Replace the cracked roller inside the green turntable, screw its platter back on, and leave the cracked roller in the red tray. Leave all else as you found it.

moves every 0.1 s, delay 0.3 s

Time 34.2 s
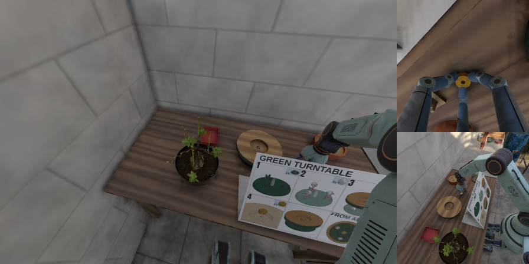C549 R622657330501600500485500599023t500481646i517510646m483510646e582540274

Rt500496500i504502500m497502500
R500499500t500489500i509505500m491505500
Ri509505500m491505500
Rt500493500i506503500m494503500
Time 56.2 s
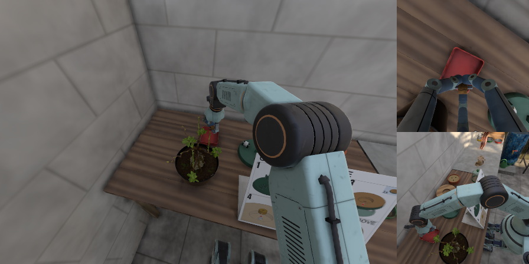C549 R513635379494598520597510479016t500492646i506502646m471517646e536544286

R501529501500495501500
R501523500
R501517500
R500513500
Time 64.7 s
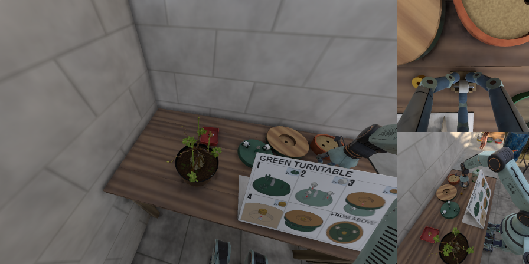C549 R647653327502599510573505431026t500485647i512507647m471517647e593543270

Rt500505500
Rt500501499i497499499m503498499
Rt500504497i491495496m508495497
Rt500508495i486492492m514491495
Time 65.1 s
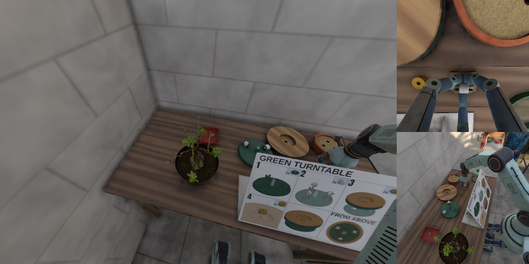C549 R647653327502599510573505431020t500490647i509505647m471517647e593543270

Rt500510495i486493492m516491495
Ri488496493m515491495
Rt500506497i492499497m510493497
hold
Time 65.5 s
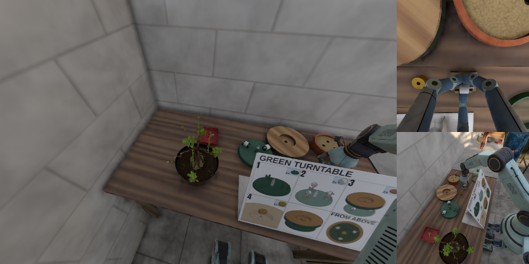C549 R647653327502599510573505431015t500491646i506502645m472516646e593543270

hold
R501493500i492499496
R500484500
R499475499i491499496m511493496
R496469500500497500500i492499496
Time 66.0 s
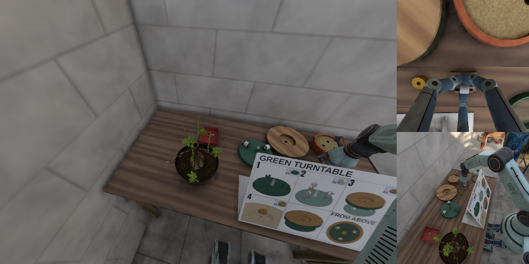C549 R647652327502599510573505431016t500491646i507502646m472516647e593543270

R483467502500489502500
R468468504500481503500
R455479505501473504500m512493496
R447488505501467505500t500507496i490498495m514492495
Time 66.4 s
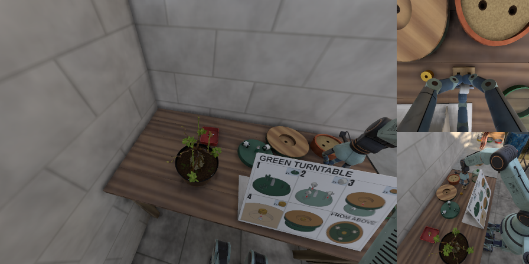C549 R646643327502599510574505433015t500492646i506503646m472516647e590539268

R444493505502464505500t500508495i489497494m515491494
R443494506503463505500i488497494m516491494
R442494506504463506500
R442494506505463506500
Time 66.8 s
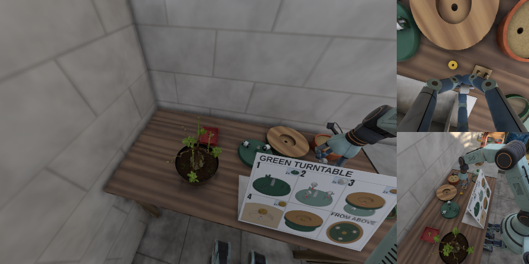C549 R625633329492599510595511471015t500492645i506503646m472516647e579529264

R443494506506464506500m515492494
R444495506507464505500
R449496505507466505500
R455497505507471505500
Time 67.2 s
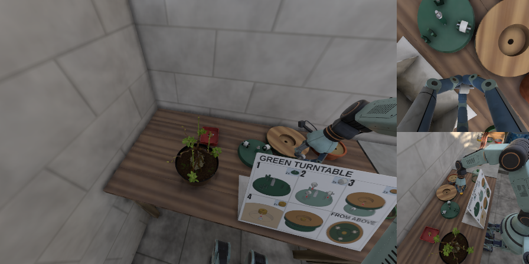C549 R603630331481598509597517519015t500492645i506503646m472515647e573526263

R463504504506478504500
R472511504504484503500
R482515503502491502500t499506497i491499495m513493495
R489514502t499504498i493500497m511494496
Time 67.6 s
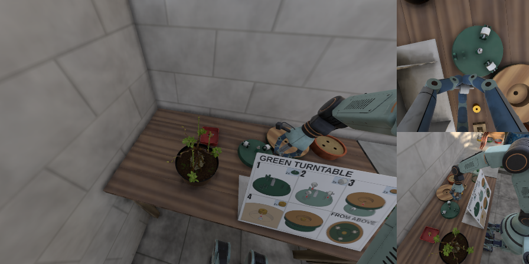C549 R581628334470595508574518564015t500492645i506503646m472516646e566524262

R495508500t499504498m512494496
R499502500500500501500t499504498m513493495
Rt499504498
hold
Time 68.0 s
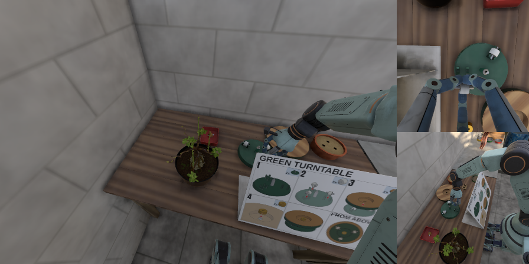C549 R571634335467594506563517576015t500492645i506503646m471516646e565525265

R499502500
R494510500500499500500
R489517500500498500500
R488519501500498500500
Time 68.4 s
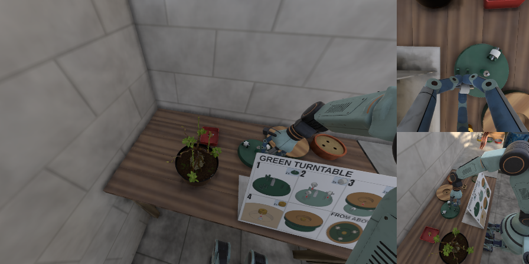C549 R571634335466594506563518576016t500492645i507503646m472515646e565525265

R489518501500498500500
R493517500
R497515500
R499511500
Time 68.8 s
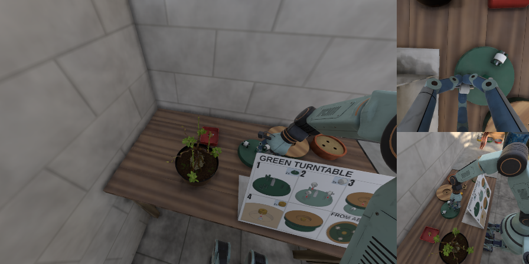C549 R567641335466594505561518577016t500492645i507503646m472515646e565528269

R500509500
R500508500
R500508500t499504498m514494495
hold
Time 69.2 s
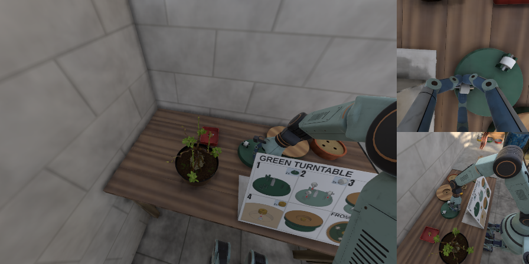C549 R566647335466594505560518578016t500492645i507503646m472515646e565530271

hold
Rt499506497i490498495m514492494
Rt499507497i489498494m515492494
Rt499506498i491498496m512493496
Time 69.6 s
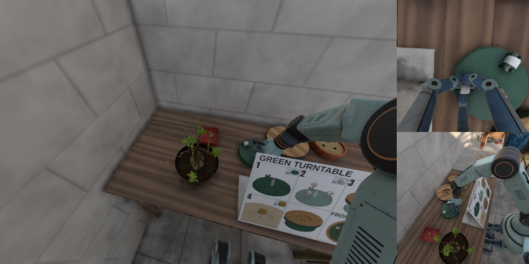C549 R566649335466594505561518578015t500492645i507503646m473516646e566531272

R499500500t500502499i497499499m504498499
R499498500t500499500i501501500m499501500
Rt500496500i503502500m498501500
R500499500t500494500i505503500m496502500
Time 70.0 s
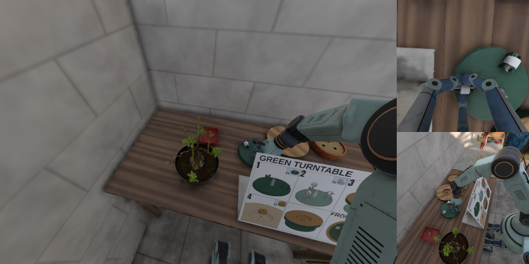C549 R566649335466594505561518578016t500492646i507503646m472516646e565531272

Rt500478501i523514500m486508500
Rt500475501i524515500m481511500
Rt500479500i519512500m486508500
Rt500490500m496502500
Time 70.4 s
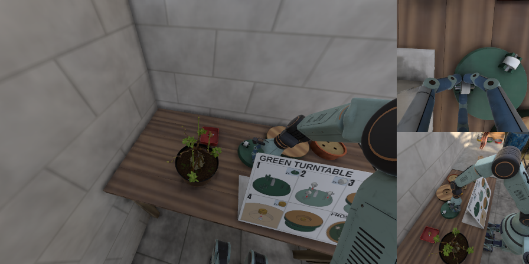C549 R565649335466594505561518578024t500487646i511505646m469518646e565531272

R501499500
R504489499t500499500
R509478499500502500500t500491500i508505500m492505500
R520471501496511499500t500479500i518510500m483510500
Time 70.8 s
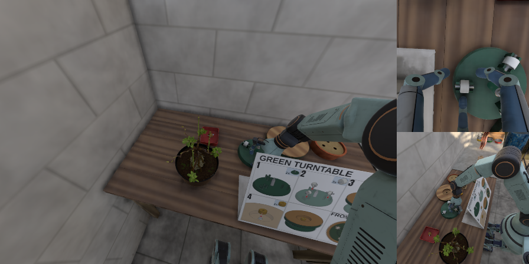C549 R566648335466594505561518578066t500463647i532518646m457525646e565530272

R530471504492523498500t500481500m487508500
R537482507488535497500m495503500
R540493510485544496500m503498500
R540498511485548495500m507496500
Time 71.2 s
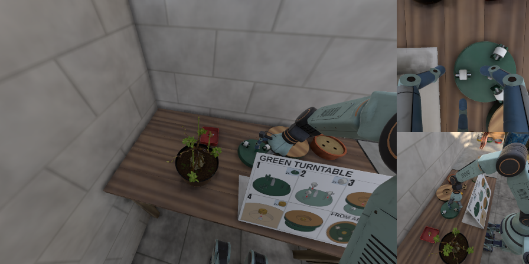C549 R572638335468594505569520569092t500449647i543525647m446532647e566528268

R541499511486550494500m506496500
R540500511488549494500
R540500511490550494500
R540499511491551493500
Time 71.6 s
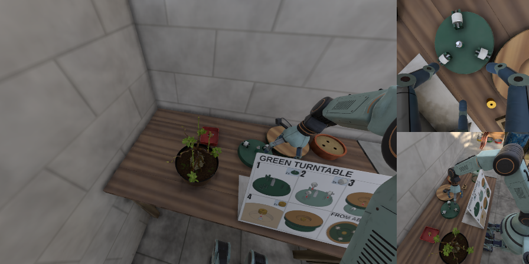C549 R589635339477597503597523507102t500442647i550529646m447531647e570530269

R540499511493550492500
R538500511494548492500
R535502510496545492500
R530509508497538493500
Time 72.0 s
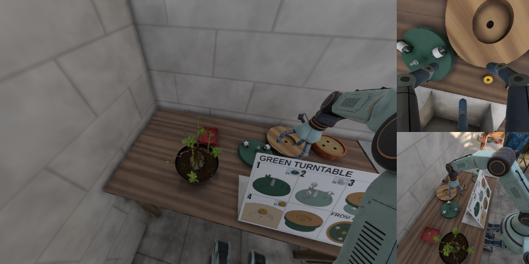C549 R610635345489599501570508429100t500442647i550529646m449529647e577538275

R522517506499528495500
R512520504500516496500
R504517502500507498500
R500510500
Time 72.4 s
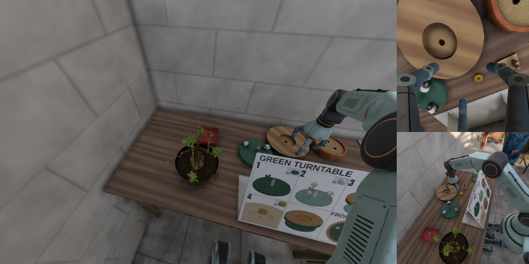C549 R623639348498600499521499402100t500442647i550529646m450529647e582545279

hold
R500500500
hold
R500501500
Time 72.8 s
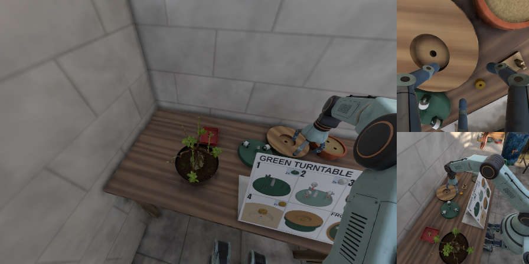C549 R624643348500600499515499401100t500442647i550529646m450529647e582547280

R500508500
R500516500
R500518500
R500517500
R500515500
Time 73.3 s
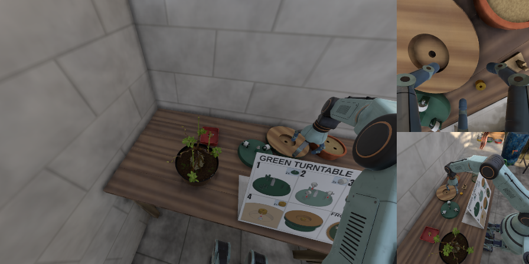C549 R624646349500600499515499401100t500442647i550529646m450529647e583548281

R500513500
R499509500
hold
R500500500
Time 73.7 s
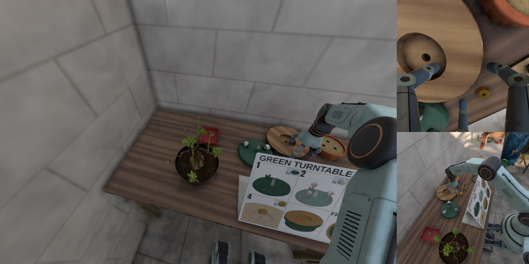C549 R624653349500600499515499401100t500442647i550529646m450529647e584551283

Rt500503500i495497500m504498500
hold
Rt500503500m504498500
Rt500503500i495498500m504498500
Ri495498500m504498500
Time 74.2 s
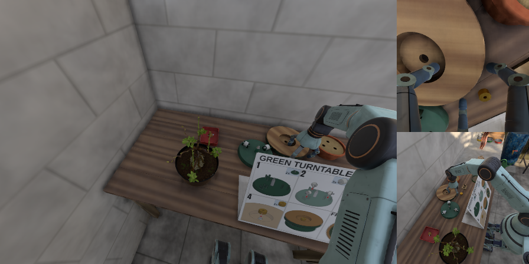C549 R624654349500600499515499401096t500443647i548527646m451528647e584552283

Rt500503500i495498500m504497500
Rt500503500i496497500m504497500
Rt500505500i496497500m504497500
Rt500505500i500499500m504498500
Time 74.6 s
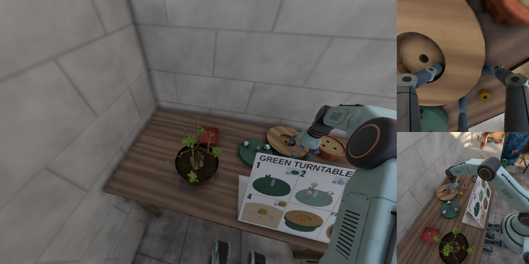C549 R624654349500600499515499401086t500447647i543525646m456526647e584552283

Rt500505500m504498500
Rt500506499i492495499m507496499
Rt500518497i476486494m523486494
Rt500530492i462478485m536478485
Rt500534490i463476482m536476483
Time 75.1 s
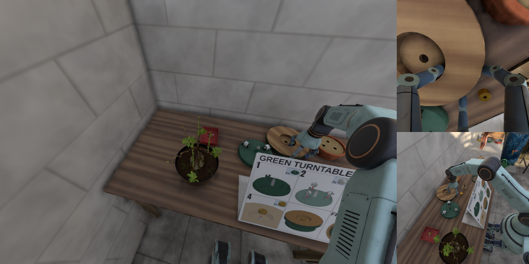C549 R624654349500600499515499401078t500451647i541524646m460524647e584552283

Rt500535489i472475485m528475485
Rt500535490i480473487m521474488
Ri482472488m519473488
Rt500535490i482471488m518473488
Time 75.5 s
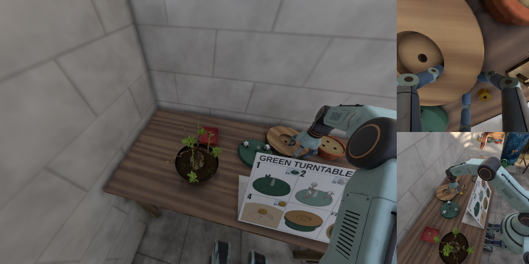C549 R624654348500600499515499401063t500451646i525524644m474524644e584552283

hold
R500499500i483472488m517473489
R500498498501500500500i484472489m516473489
R501495496502500500500
R501487497502500500500i486472489m514473490
R500479499
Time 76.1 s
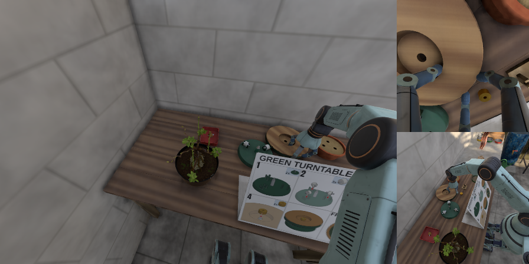C549 R624654348500600499515499401063t500449646i526522644m474522644e584552283

R500472500i488472490m512474491
R499467500
R495466498501497500500i489472491m511474492
R489469496501493500500
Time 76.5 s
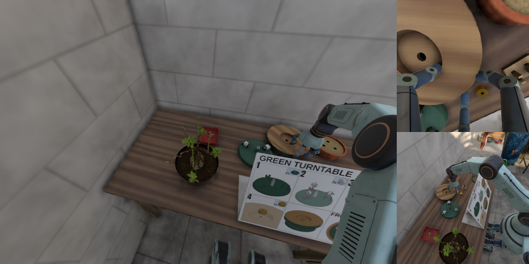C549 R624648347500600500515500401063t500447646i526520644m473520644e583547280

R482475494501488501500i491472491m509474492
R476480493502484501500
R473484492502482501500i492472491m508474492
R472486491501482501500
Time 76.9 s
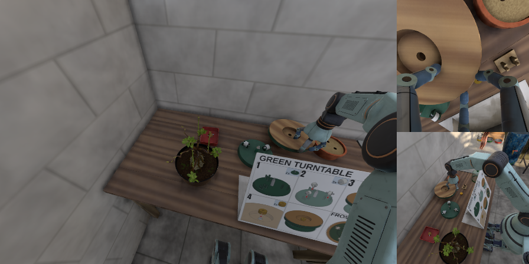C549 R622637346500600500520500402063t500446646i526519644m473519644e580542277

R472487491501482501500
R473487491501482501500
R473487491501483501500
R472489491501483501500
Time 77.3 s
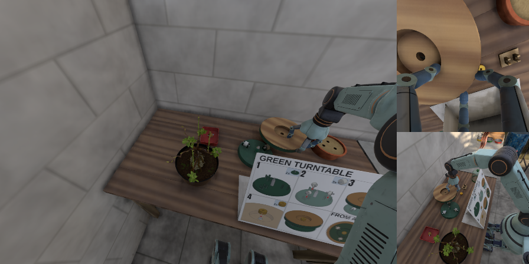C549 R611630343500600500544500410063t500445646i526518644m473518645e573534272

R472495492501482502500
R474502492501483502500
R482513494501488502500
R491521496501494501500
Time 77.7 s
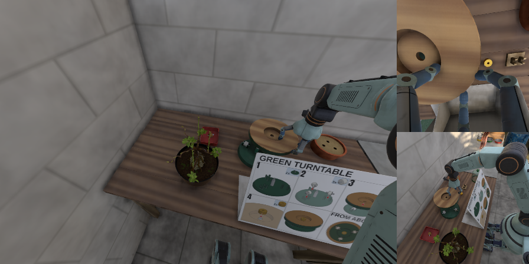C549 R597625339500600500569500428063t500445646i527518644m473518645e566526265

R497520499501498501500
R499515500m507474492
R500510500
R500508500
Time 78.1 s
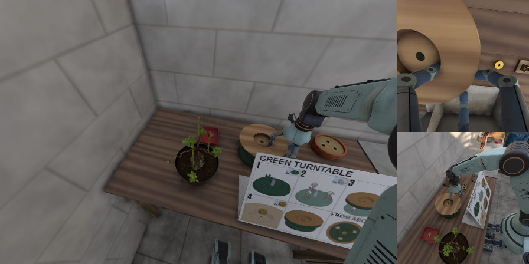C549 R591631336500600500579500439063t500445646i527518644m473518644e564526266

hold
R500500499502500502500
hold
R500498500
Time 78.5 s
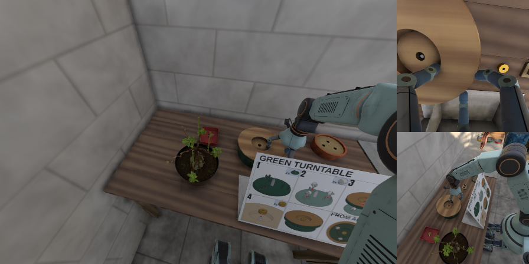C549 R591637336499600499579500439063t500445646i527518644m473518644e565528268

R499498500501500502500
R499501499
R499504499
R499505499
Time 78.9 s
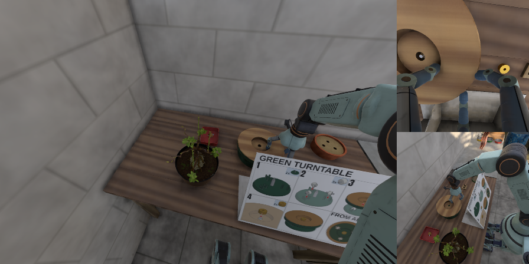C549 R591637336499600500579501439063t500445646i527518644m473518644e565527268

R499505499
R500505500
R500505500
hold
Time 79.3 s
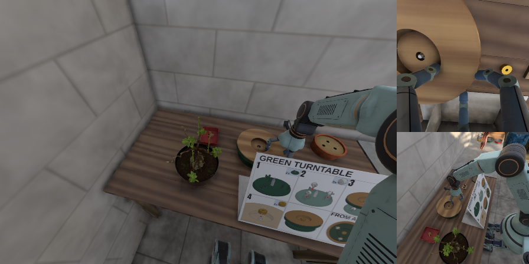C549 R590639336498600500579501439063t500445646i527518644m473518644e565528268

hold
hold
R500501500500500500500t500521497i495487497m504487497
Rt500501500i499500500m501500500
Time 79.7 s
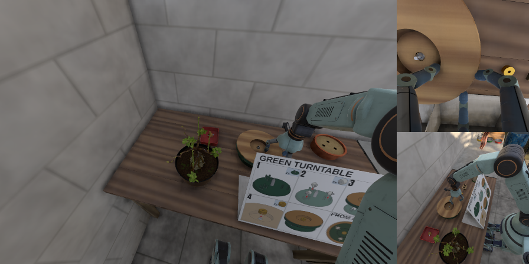C549 R590642336498600500579501439063t500445646i527518644m473517645e566529269

Rt500498500i502501500m498501500
Rt500496500i504502500m496502500
Rt500491500i516507501m484507501
Rt500486500i527512501m473513501
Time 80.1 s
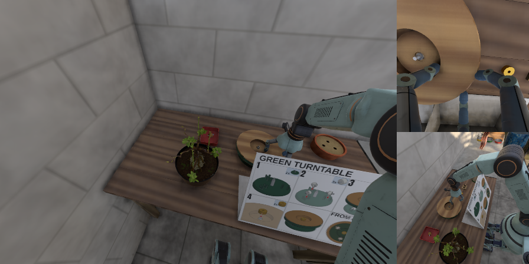C549 R590642336499600500579501439065t500443646i527519644m473519645e566529270

Rt500493500i522510501m479510501
Rt500502500i512505500m489505500
Rt500509500i503501500
hold
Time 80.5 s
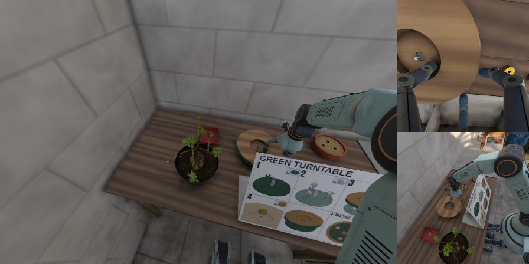C549 R590642336498600500579501439091t500434646i540525646m459525646e566529270

hold
Rt500502500
hold
hold
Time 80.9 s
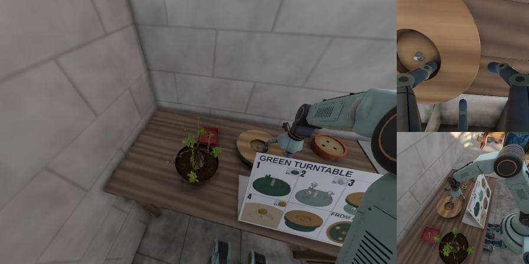C549 R590642336498600500579502439104t500440646i552530646m448530646e566529270

R500489500
R501478500500498500500t500505500i494496500m506496500
R505472499500489500500t500512500i489493500m511493500
R511473497500477500500i489494500m511494500
R516485496500465500500t500508500i489494500m511494500
R520498496500457499500t500504500i489494500m511494500
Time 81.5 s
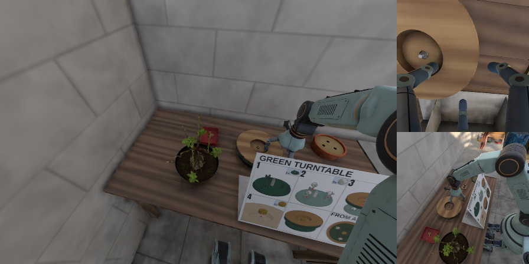C549 R591636336498600500581502442098t500443646i550528646m451528646e565526266

R522504497500454499500t500506500i490494500m510494500
R522504496500452499500t500511500i490494500m510494500
R522503495500452499500t500512500i491495500m509495500
R522503495500452499500t500512500i496498500m504498500
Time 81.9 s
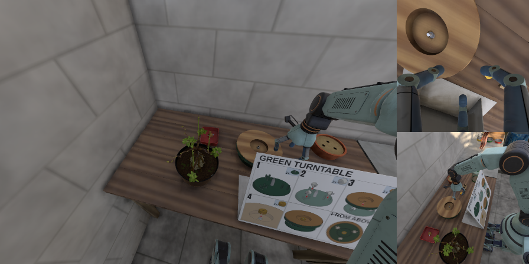C549 R597630335499600500599501484073t500452646i538522646m463522646e566526265

R522504496500453500500t500505500i496498500m504498500
R522505496500453500500t500505500
R522504496500452499500t500503499i496498499m504497499
R521504496500453499500t500513496i485491494m516491494
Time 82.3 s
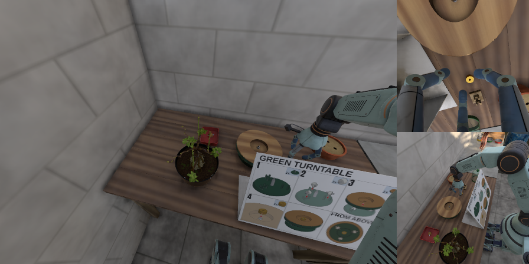C549 R607632333499600500580501560048t500467647i527516646m473516646e572528266

R520509496500456499500t500505499i494497498m506497498
R518514496500461499500t500512496i486492494m514492494
R513521497500472499500t500494503i508505504m491505504
R507525498500483500500i509505504
